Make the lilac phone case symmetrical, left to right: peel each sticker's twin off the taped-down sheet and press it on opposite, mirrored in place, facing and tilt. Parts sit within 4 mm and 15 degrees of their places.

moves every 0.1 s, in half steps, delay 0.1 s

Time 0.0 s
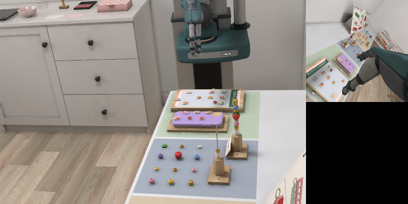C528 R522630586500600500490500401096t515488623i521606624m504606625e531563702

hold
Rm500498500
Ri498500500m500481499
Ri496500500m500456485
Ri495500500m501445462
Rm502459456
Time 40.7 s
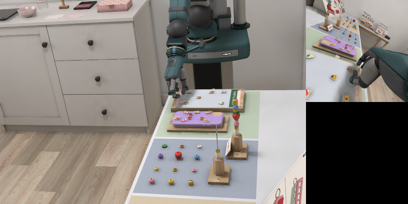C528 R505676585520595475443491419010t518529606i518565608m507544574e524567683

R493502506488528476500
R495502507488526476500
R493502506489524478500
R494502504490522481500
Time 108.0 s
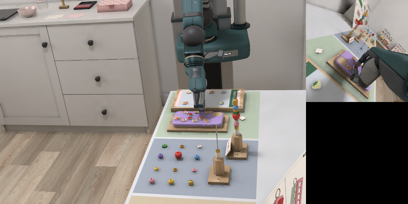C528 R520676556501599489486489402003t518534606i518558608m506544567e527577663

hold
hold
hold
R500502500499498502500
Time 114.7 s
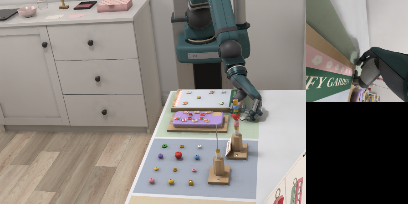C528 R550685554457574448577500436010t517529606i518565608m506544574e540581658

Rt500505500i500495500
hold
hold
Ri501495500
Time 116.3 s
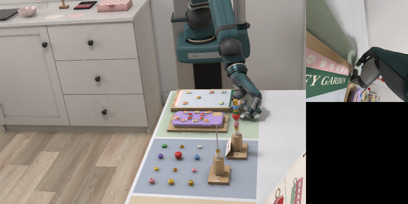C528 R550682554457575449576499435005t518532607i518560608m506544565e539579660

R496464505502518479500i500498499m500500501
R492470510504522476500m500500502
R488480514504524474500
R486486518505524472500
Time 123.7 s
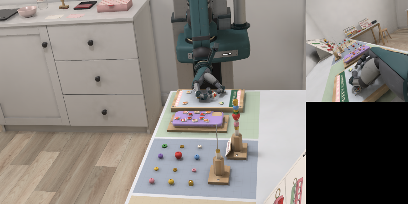C528 R534678582554541426419500441013t518527607i517567608m506543574e529576665

R497498490516496513500
R498500488516496513500
R497502490515496510500
R497502492511496509500
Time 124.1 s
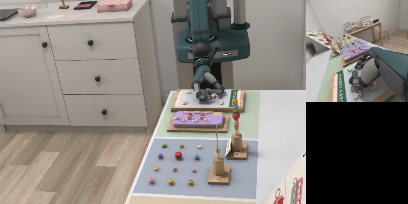C528 R534679581553553433422500438013t518527607i517566608m506543574e530573670

R497500492510496508500
R497502490509498506500
R497504492
R497504497504500502500
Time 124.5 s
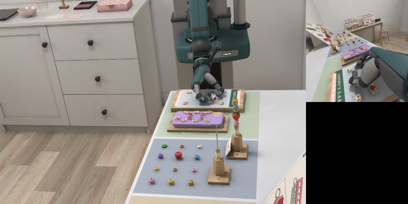C528 R533679579551558437423500437013t518527607i517566608m506543574e529572671

R495504502503500503500
R496502505505498504500
R495502507507498505500
R495500507508498507500
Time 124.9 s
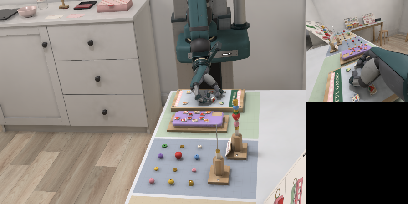C528 R532680580550562440423500436013t518527607i517566608m506543574e529572672

R495500507510496508500i500501500
R495502507513494512500
R493502506516492513500
R494500504517490516500
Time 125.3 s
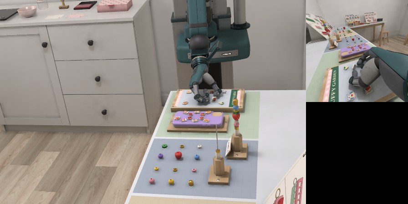C528 R531681581548571448426500433013t517527607i517567608m506544575e529570675

R494498504516490515500
R497500503509492510500i500499500
hold
R500500500502500501500
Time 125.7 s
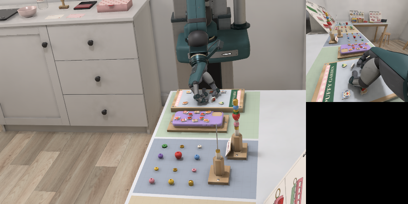C528 R530681582545578455430500429013t517527607i517567608m506544575e529569677

hold
hold
hold
hold
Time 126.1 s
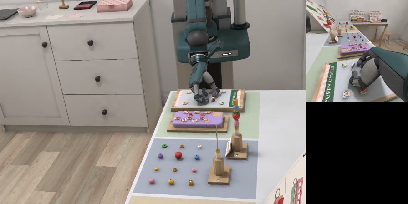C528 R530681582545578456430500429013t517527607i517567608m506544575e529569677

R500494500
R500486500501498503500t500505500i500495500
R500484500503496503500
R501486498504494506500i501495500
R502486496505492509500i501495500
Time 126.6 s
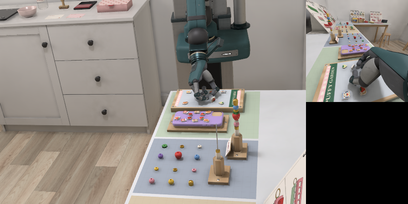C528 R530679582544579458431500428007t517531607i518562608m506544574e529568680

R502486496507490509500t500501500i501495500
R503490493509488510500t500502500i500495500
R505494489510486513500t500503500i500497500
R508496486510484513500t500504500
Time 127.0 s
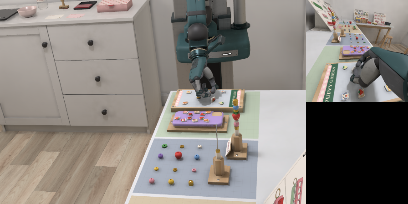C528 R530677581541584465436499423002t517533607i518557608m506544574e530568681

R508498486510484513500
R508500486510484513500t500503500
R507500488508486512500t500500499i500498499m500500499
R506502490507488509500t500502500i500499500m499500500
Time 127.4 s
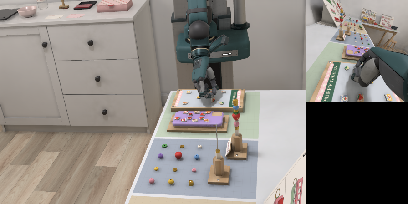C528 R532677579536590476446499416000t518537607i519556608m506544574e530568679

R506504491508490507500t500500499i500498499m500500499
R504508495506490507500t500499500i500501500m500500501
R502508496504492506500t500501500
R500508500503494503500t500501500
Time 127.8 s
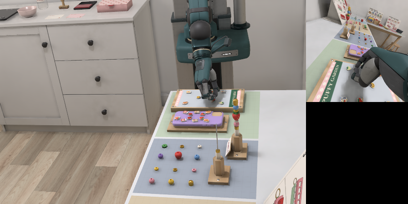C528 R533678578531593483452500412000t517537606i519556608m506543574e530569677

R500506500503496503500
R496504505
R493502508
R491500511499500502500
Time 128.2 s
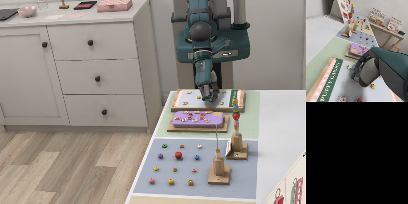C528 R532679578530594485454500411000t518538606i519556608m506543575e530569677

R491500511501500503500
R491500511
R491498511
R493490508
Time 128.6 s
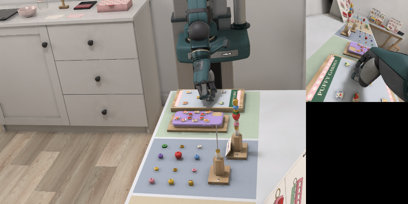C528 R530679581529595485454500411000t518538606i519556608m506543575e530569679

R497482503
R500486500
hold
R500500500
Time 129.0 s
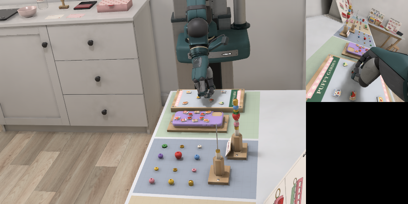C528 R530677581529595485454500411000t518538606i519556608m506543575e530568681

hold
R500500500502498501500
R500500500500494504500
R500500500500488511500t500494500i499506500
R500498500500482515500t500491500i499509500
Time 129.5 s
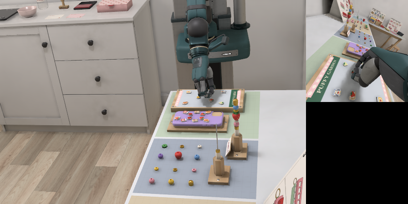C528 R530677581526596486458499409000t518537606i519557608m506543575e530568681

R500498500501476520500m500500499
R501498498499472523500
R503498499498470525500
R502500501500470526500
